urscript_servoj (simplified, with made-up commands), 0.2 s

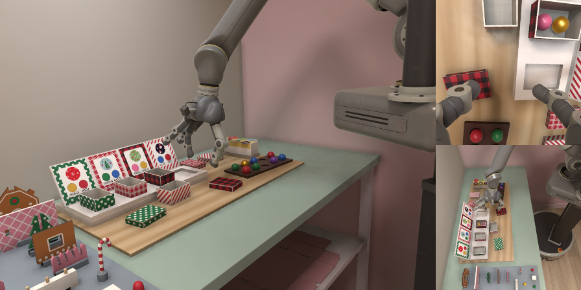R joints -18 41 30 109 -42 32 30, 461 389 103, 7 15 -99, 85 51 14, 72, tips 0 -51 176, 30 124 157, 0 44 178, -30 123 159. Torso joints 793. Base. Camera -497 637 371, 93 -29 -24, -31 -95 -5
servoj([-0.3172, 0.7224, 0.5195, 1.9111, -0.7329, 0.5627, 0.5151])
rq_move(134)
set_thumb([0.000, -0.051, 0.176])
set_index([0.030, 0.124, 0.157])
set_middle([0.000, 0.044, 0.178])
set_ring([-0.030, 0.123, 0.159])
set_torso([0.793])
set_base([0.000, 0.000, 0.0000])

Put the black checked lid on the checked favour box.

servoj([-0.2176, 0.7669, 0.6218, 1.9082, -0.7932, 0.6431, 0.1637])
rq_move(141)
set_thumb([0.000, -0.049, 0.176])
set_index([0.030, 0.124, 0.156])
set_middle([0.000, 0.042, 0.178])
set_ring([-0.030, 0.124, 0.157])
set_base([0.000, 0.000, -0.0001])
